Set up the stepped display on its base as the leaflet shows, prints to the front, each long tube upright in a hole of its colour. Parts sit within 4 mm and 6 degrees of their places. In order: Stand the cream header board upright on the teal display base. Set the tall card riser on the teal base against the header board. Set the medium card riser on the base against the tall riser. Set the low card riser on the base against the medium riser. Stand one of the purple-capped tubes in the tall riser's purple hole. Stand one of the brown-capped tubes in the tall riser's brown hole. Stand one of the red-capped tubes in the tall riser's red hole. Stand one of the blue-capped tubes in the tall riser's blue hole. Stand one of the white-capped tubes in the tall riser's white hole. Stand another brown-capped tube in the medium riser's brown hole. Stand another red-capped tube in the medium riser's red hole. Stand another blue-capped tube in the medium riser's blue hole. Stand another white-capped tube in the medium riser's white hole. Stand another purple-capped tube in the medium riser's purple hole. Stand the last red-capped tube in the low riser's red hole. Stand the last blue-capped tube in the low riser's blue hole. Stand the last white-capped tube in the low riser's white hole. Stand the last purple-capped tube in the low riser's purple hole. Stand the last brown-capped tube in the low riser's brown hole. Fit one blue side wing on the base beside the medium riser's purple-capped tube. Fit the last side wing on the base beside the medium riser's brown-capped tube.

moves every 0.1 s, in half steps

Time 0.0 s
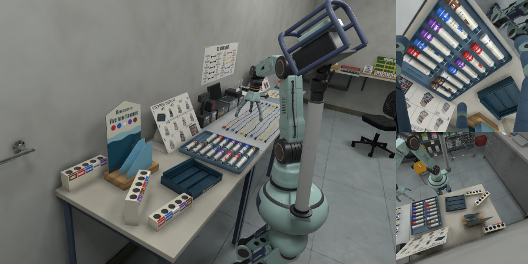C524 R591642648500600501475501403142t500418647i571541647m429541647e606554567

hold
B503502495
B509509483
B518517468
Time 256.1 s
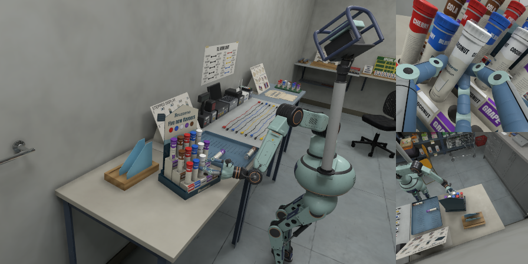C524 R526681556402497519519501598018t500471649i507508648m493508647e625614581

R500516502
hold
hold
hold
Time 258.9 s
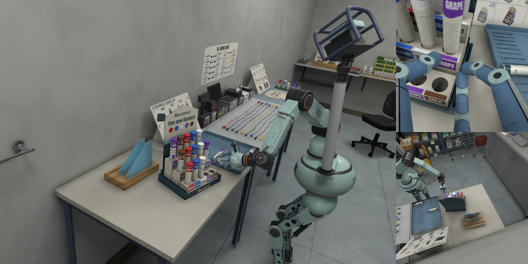C524 R546681577425540553566537565022t500460647i508504647m493504647e633594585

R520502569450544478500
R520506573450544478500
R518510578452544478500
R517514582452542478500
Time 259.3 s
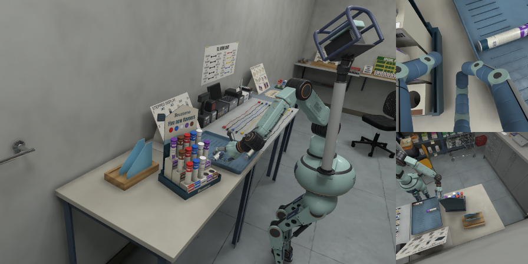C524 R550684593452570552587541526022t500460647i508504647m493504647e634585597

R516518586450542478500
R513520590450542478500
R513522590452542476500
R513522592452544476500
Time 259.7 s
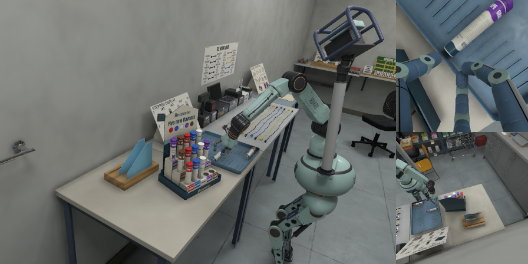C524 R554689612480592533595527483022t500460647i508504647m493504647e632580614

R513524592452542478500
R511522581455538481500
R510518568463532485500
R508512545474522490500
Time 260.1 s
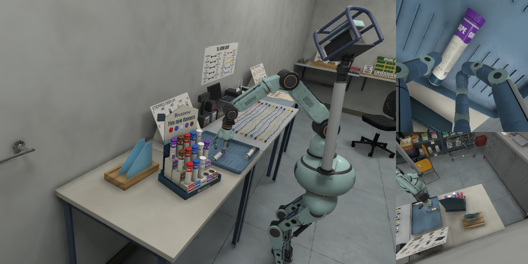C524 R556694629498600506588505453022t500460647i508504647m493504647e628582630

R506508528485512492500
R503504511493506496500
hold
R500500500
hold
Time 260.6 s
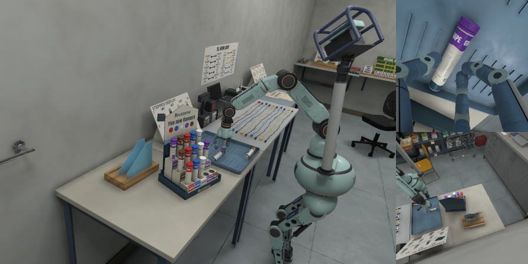C524 R557695631501600501586500450022t500460647i508504647m493504647e627583634

R500502500
R500506500
R500512500
R500520498
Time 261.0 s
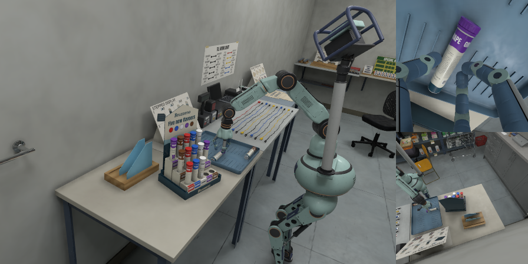C524 R557697631501600501586500450022t500460647i508504647m493504647e627584634

R500530498502498499500
R498534500
R498534501500498500500
R498524501
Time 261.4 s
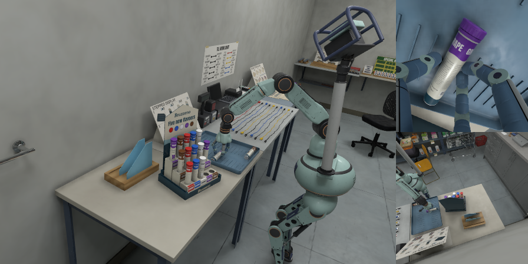C524 R556704631502600502587500451022t500460647i508504647m493504647e624587633

R498514501
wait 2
Ri499500499
Ri498500499m501498499
Rt500512499
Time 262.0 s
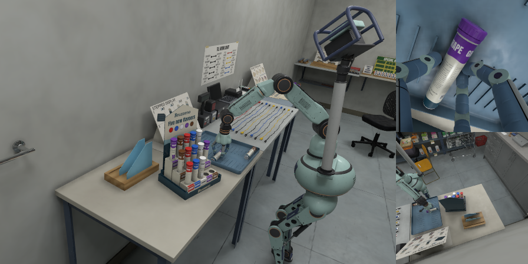C524 R556705631501600502587500451022t500461647i507504647m493504647e623588634

Rt500517500m501497499
Rt500517499i499499500
Rt500517498m502495498
R500502500t500521495i500494499m503493497
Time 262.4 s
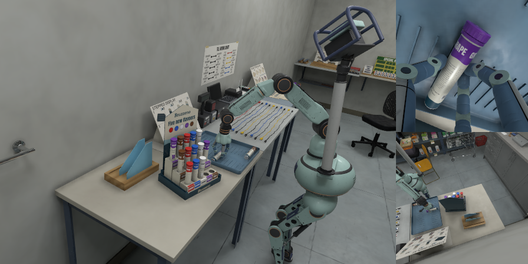C524 R556704631501600502587500451019t500469649i507508648m492508647e623588634

Rt500524492i500491498m503489496
Rt500527489i500487496m504486495
Rt500527488i499484495m505482493
Rt500528488i497483494m506481492
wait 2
R502488500
R500472498
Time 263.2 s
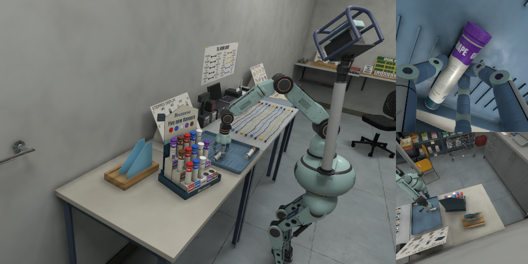C524 R556704631501600502587500451018t500470649i507508647m493508647e624588634

R498450491505496503500
R499438479513488507500
R499442454524476512500
R497454434535464517500
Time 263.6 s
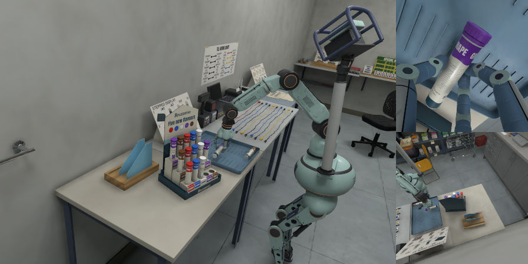C524 R556692626495599511591509460018t500470649i507508647m493508647e629581629

R498462421542458520500
R499466418544456523500
R497466417546454523500
R497468417546454523500
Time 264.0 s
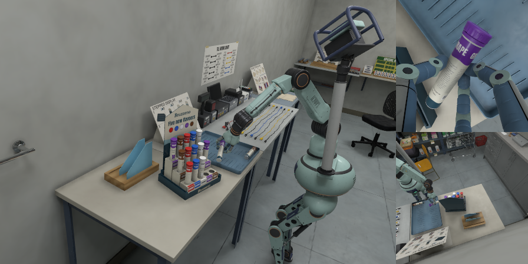C524 R555684609471588537595532498018t500471649i507508647m493508647e636576615

R497466417545452525500
R497468419545452525500
R496470423543454525500
R492472422545454525500
